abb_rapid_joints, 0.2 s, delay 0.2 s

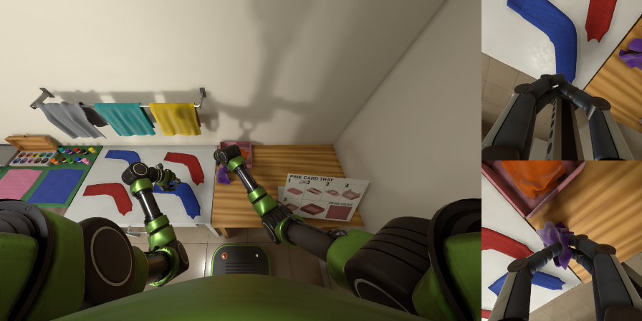R joints -32 19 78 11 -58 150, 578 87 215, 13 -9 -99, -55 -83 0, 0, tips 0 -7 142, 12 9 145, -12 10 145. L joints 31 -2 110 42 -106 96, 435 350 243, 5 2 -100, 42 -91 0, 0, tips 0 4 144, 12 -4 146, -12 -4 146. Torso joints 808. Base. Head 0 57. Camera 104 2 1020, 54 0 -84, 0 -100 0
T_ROB_R: MoveAbsJ [-32.0,19.1,78.5,10.6,-57.7,149.8], vmax, fine, tool0;
T_ROB_R: g_MoveTo 0.0;
T_ROB_R: Set_thumb [0.0,-7.1,142.0];
T_ROB_R: Set_index [11.5,9.5,144.9];
T_ROB_R: Set_middle [-11.5,10.4,145.3];
T_ROB_L: MoveAbsJ [30.9,-1.6,110.2,41.9,-105.6,95.6], vmax, fine, tool0;
T_ROB_L: g_MoveTo 0.0;
T_ROB_L: Set_thumb [0.0,3.8,144.0];
T_ROB_L: Set_index [11.5,-4.1,146.3];
T_ROB_L: Set_middle [-11.5,-4.1,146.0];
Set_torso [807.9];
Set_base [0.0,0.0,0.0];
Set_head [0.0,57.4];

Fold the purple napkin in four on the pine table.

T_ROB_R: MoveAbsJ [-29.1,10.5,80.6,12.9,-52.7,154.2], vmax, fine, tool0;
T_ROB_R: Set_thumb [0.0,5.8,135.5];
T_ROB_R: Set_index [11.5,-1.8,139.6];
T_ROB_R: Set_middle [-11.5,-2.4,139.4];
T_ROB_L: Set_thumb [0.0,3.1,143.6];
T_ROB_L: Set_index [11.5,-3.3,146.2];
T_ROB_L: Set_middle [-11.5,-3.0,145.6];
Set_base [0.1,0.0,0.0];
